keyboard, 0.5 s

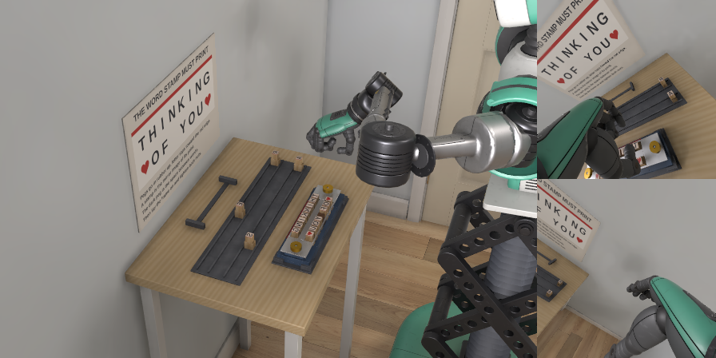R 244 660 1635, 0 100 0, -93 0 38, 96, tips 15 -12 123, 21 106 124, 4 106 125, -13 107 122, -28 104 102. L 143 951 1357, -3 100 0, 97 2 -24, 17, tips 17 -24 107, 17 -70 108, 6 -43 74, -10 -40 66, -22 -39 60. Base. Camera 1939, 0 60 80, 100 0 0

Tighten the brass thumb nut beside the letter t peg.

L> d1 r4
